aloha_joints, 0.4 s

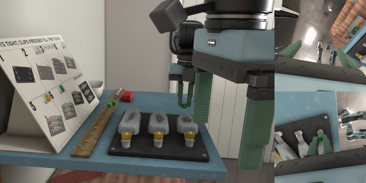R joints 129 62 -80 137 101 -98 -1, 369 -247 76, 0 0 -100, -97 24 0, 17. L joints 145 43 -86 103 109 -103 63, 492 207 182, 0 0 -100, 0 -100 0, 110. Torso joints 282. Base. Camera 640 464 303, -16 -95 -25, -99 15 3
[2.529, 0.753, -1.505, 1.800, 1.898, -1.804, 1.095, 1.00, 2.254, 1.088, -1.399, 2.388, 1.769, -1.708, -0.010, 0.15, 0.282, 0.000, 0.000, 0.000]

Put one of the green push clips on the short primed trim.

[2.529, 0.752, -1.506, 1.799, 1.897, -1.804, 1.095, 1.00, 2.233, 1.094, -1.409, 2.395, 1.744, -1.695, -0.013, 0.00, 0.282, 0.000, 0.000, 0.000]
